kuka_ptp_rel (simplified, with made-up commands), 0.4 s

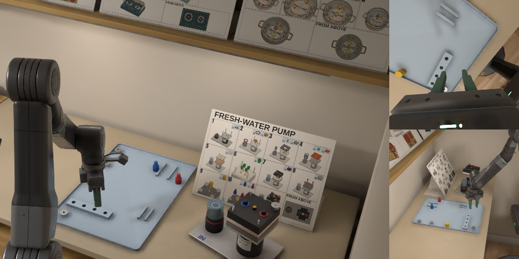R joints -11 32 105 -1 43 75, 458 7 103, 0 -1 -100, -90 -44 1, 38. Torso joints 533. Base. Camera -711 -540 1219, 81 17 -56, 23 -97 4

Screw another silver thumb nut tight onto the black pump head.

PTP_REL {A1 -11.71, A2 4.22, A3 -0.80, A4 0.48, A5 -3.23, A6 -4.14}
